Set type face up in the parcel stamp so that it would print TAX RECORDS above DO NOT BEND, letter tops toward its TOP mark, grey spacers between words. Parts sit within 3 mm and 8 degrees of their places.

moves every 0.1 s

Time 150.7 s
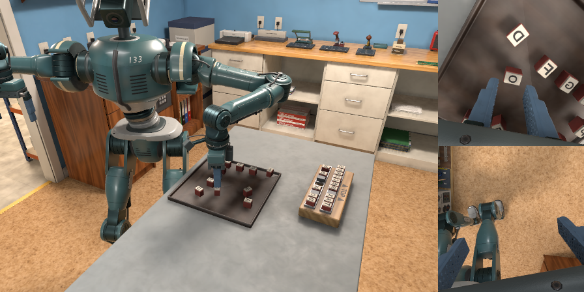C530 R340608477500600501400500508110e287575525 L503645443500600500507500600032e552590499

hold
L500500500500500500500
hold
L500501500
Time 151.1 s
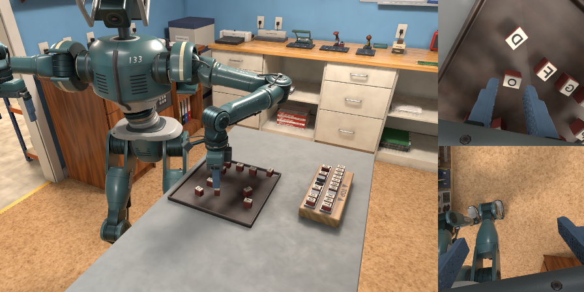C530 R340608477500600501400500509110e287575525 L502646443500600500508500600032e552590499

L500504501
L500509502
L500513501
L500515500
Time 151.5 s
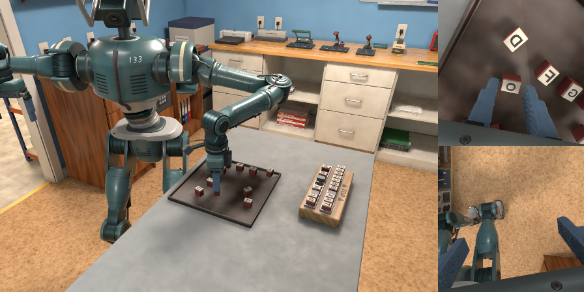C530 R340608477500600501400500509110e287575525 L502650443500600500508500600032e552591499

L500512500
L501508500
hold
L500502500500500500484
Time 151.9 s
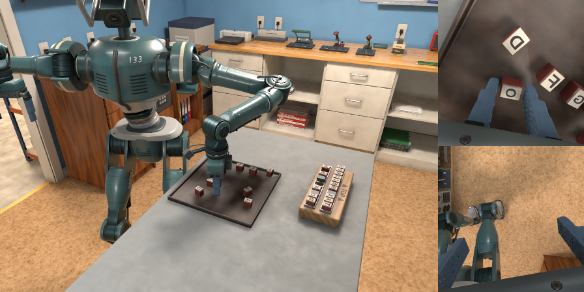C530 R340608477500600501400500509110e287575525 L503653443500600500508500600032e552591499

hold
hold
hold
L500498500
L500492500500500500491
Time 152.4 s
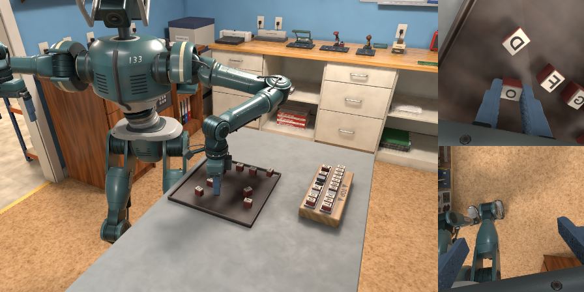C530 R340608477500600501400500509110e287575525 L502653443500600500508500600023e552592499

L500484500
L500471500
L501463499500499500500
L506468499500497500500
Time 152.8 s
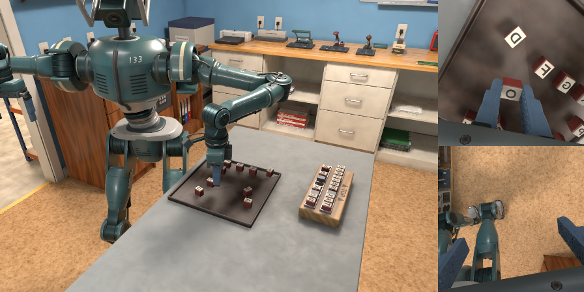C530 R340608477500600501400500509110e287575525 L503642443500600500507500600023e553589499

L514479499500494500500
L529491498500488500500
L542497497500482500500
L554500496500477500500
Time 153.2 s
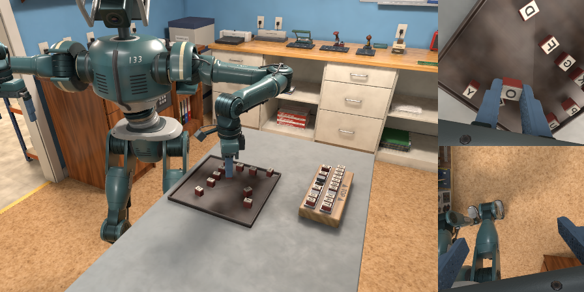C530 R340608477500600501400500508110e287575525 L514636443500600500490500600023e555582506

L559500496500475499500
L563500496500473499500
L563501496500473499500
L563500496500473499500
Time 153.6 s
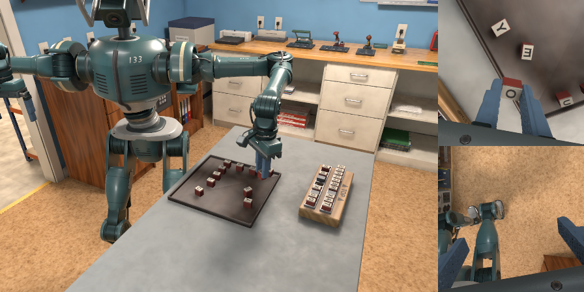C530 R340608477500600501400500509110e287575525 L540636441500600500454500589023e556575514

L563500496500473499500
L563500496500473499500
L561501496500474499500
L552503496500478499500
